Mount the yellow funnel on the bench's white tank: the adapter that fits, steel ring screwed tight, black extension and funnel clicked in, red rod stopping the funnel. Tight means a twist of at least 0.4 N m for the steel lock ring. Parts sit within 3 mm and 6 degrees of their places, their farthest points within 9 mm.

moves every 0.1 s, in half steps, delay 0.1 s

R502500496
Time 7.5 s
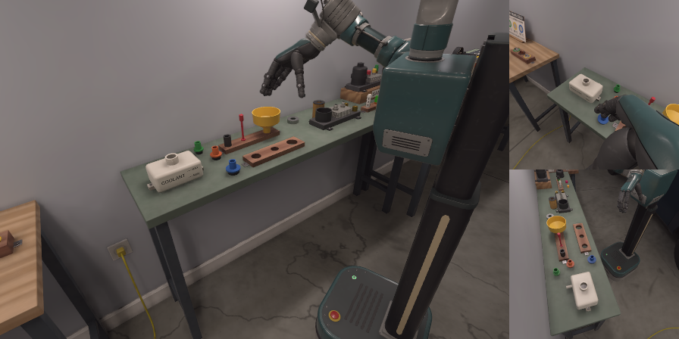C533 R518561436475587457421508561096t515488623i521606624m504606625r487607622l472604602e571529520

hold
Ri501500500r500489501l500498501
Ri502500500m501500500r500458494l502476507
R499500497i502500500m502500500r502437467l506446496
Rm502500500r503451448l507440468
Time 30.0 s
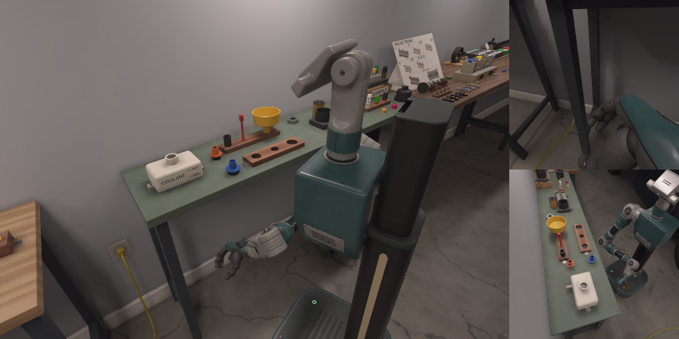C533 R467703407449579466444499583042t515518624i524575626m506575626r490540566l478539560e555683466

R501540498e499542502
R501542498e500542500
R500542500e500542500
R500540500e500542500
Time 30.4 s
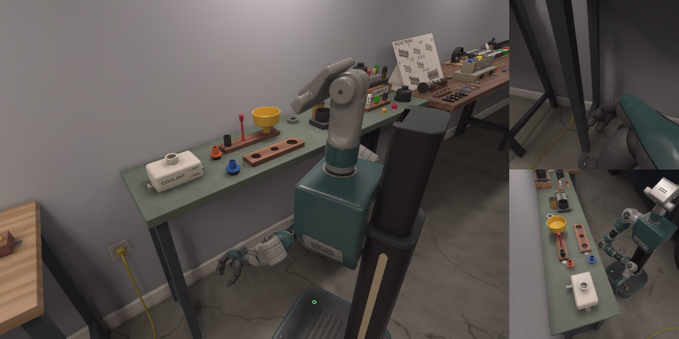C533 R468713407449579466444499583042t515518624i524575626m506575626r490540566l478539560e555692466

R499542497e500542500
R499542497e500542500
R501542498e500542500
R501542498e500542500
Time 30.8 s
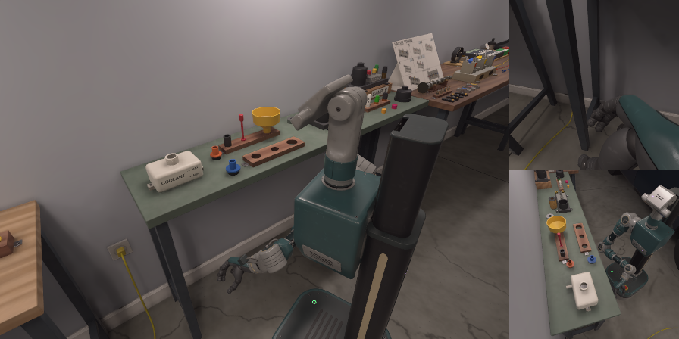C533 R467722407449579466444499583042t515518624i524575626m506575626r490540566l478539560e555701466

R501540498e500542500
R501540498e500542500
R501540498e500542500
R500544500e500542500
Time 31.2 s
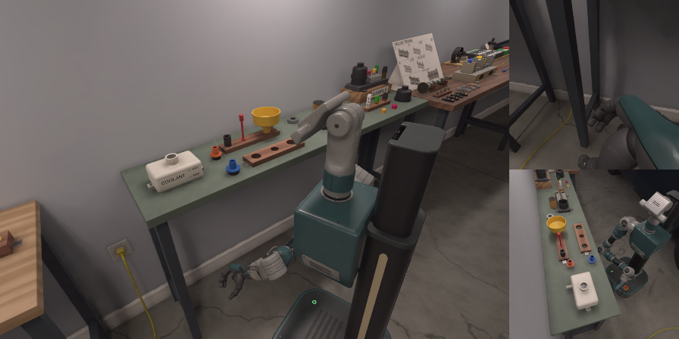C533 R468730407449579466444499583042t515518624i524575626m506575626r490540566l478539560e555710466

R500544500e500542500
R500544500e500542500
R499540497e500542500
R501540498e500542500
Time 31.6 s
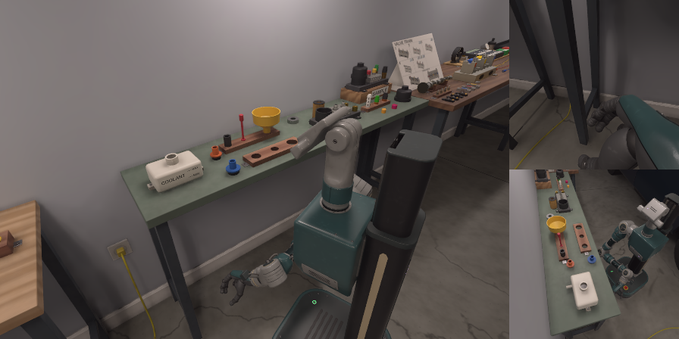C533 R467740407449579466444499583042t515518624i524575626m506575626r490540566l478539560e555719466

R501542498e500542500
R501542498e500542500
R501540498e497540501
R500534500e497540501
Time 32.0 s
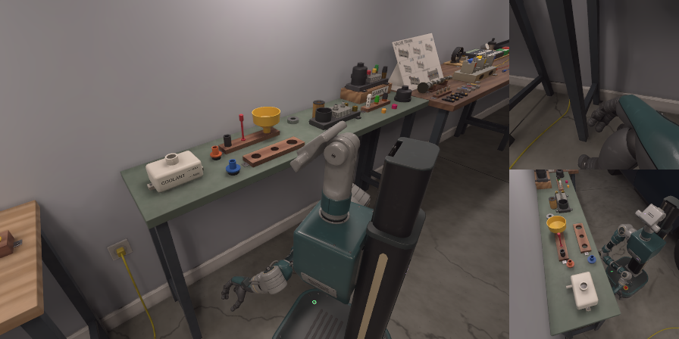C533 R468749407449579466444499583042t515518624i524575626m506575626r490540566l478539560e555728466

R500528500e496538500
R498520499e496528500
R499514497e498516499
Re500506500
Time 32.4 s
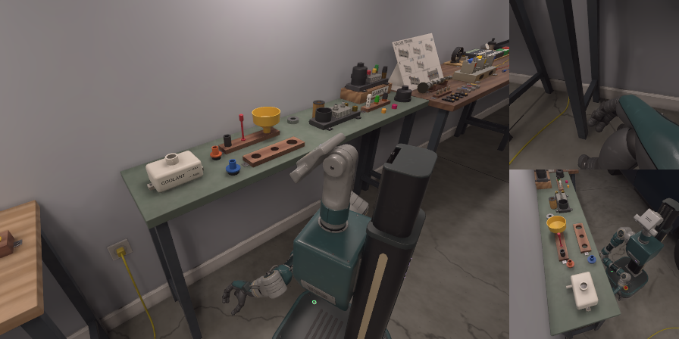C533 R467754407449579466444499583042t515518624i524575626m506575626r490540566l478539560e555736466

hold
R500502500
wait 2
R501500503
R506500516499504497500
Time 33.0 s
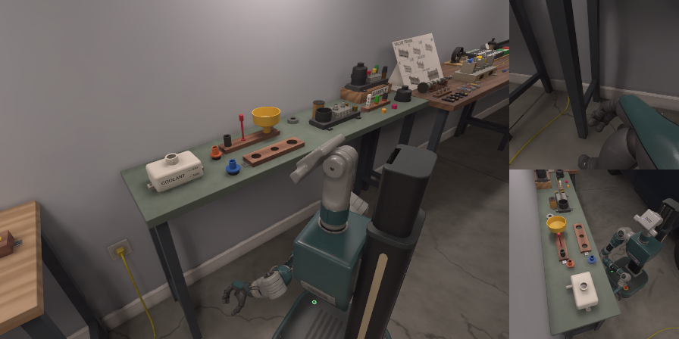C533 R467755407449579466444499583042t515518624i524575626m506575626r490540566l478539560e555736466

R511500534498508495500
R519502564498514490500
R526502587495518487500e536486546
R530500602494522484500e540480552
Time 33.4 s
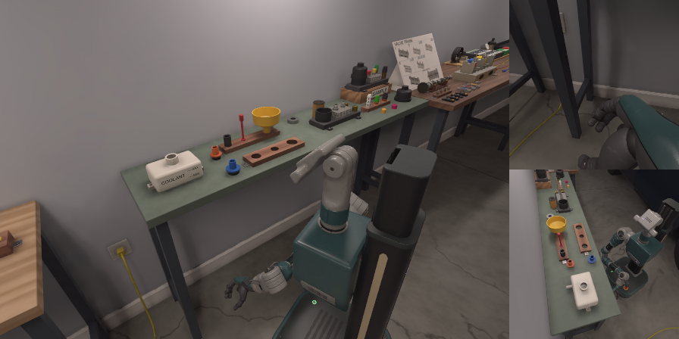C533 R470755414450581468449503586042t515518624i524575626m506575626r490540566l478539560e558736470

R531500605494524484500e541476550
R532500606494526484500e542474546
R532500606494526484500e543472544
R535500605494526484500e542472542
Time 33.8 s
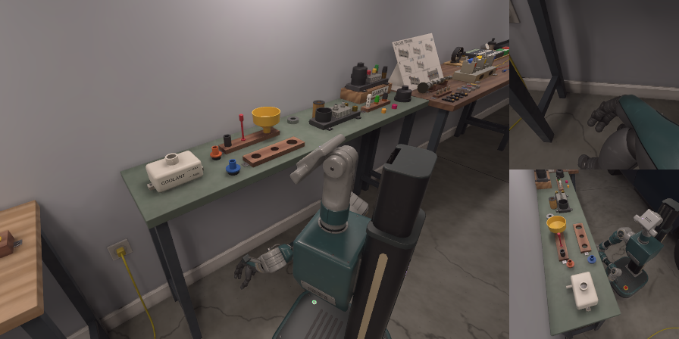C533 R476755437454585472466512593042t515518624i524575626m506575626r490540566l478539560e567731480

R538502604495526482500e543470540
R541502601495526482500e542466537
R544500600493526481500e542464537
R547500599493526481500e543464535
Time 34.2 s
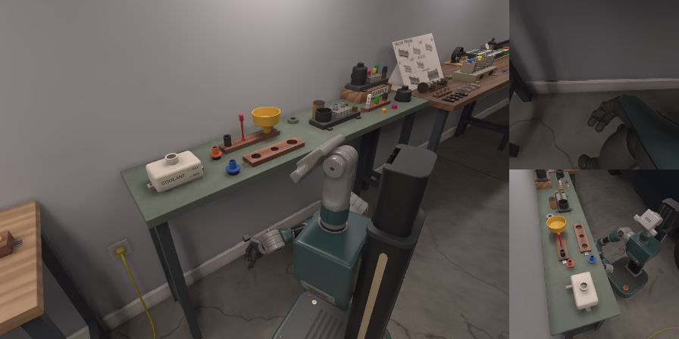C533 R485755460460589476486520597042t515518624i524575626m506575626r490540566l478539560e576724489

R548500600493526481500e543462531
R552500597495526482500e542462528
R555500594495528482500e541460526
R558500593493528481500e540460523
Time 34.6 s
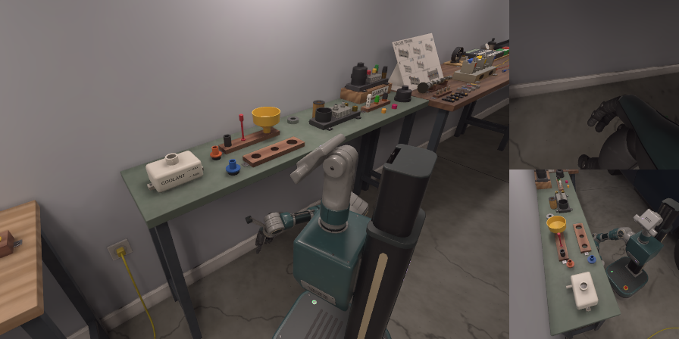C533 R496755482468592479508525596042t515518624i524575626m506575626r490540566l478539560e586716496

R561500592493528481500e539458520
R564502589493528481500e537460520
R568500587493528481500
R571500584493528481500
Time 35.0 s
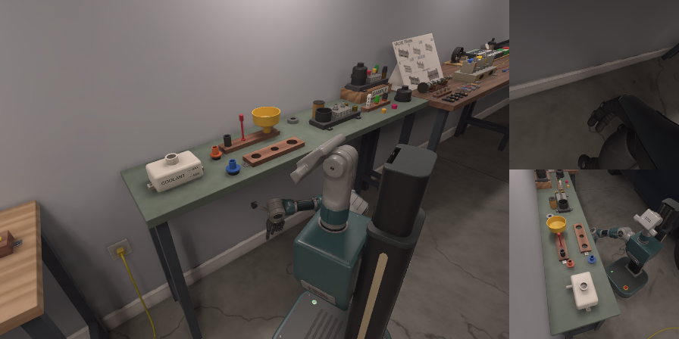C533 R509756502476595479532528591042t515518624i524575626m506575626r490540566l478539560e594707501

R574500583494528480500
R577502580494526480500
R579500577493526481500
R583500574493528481500
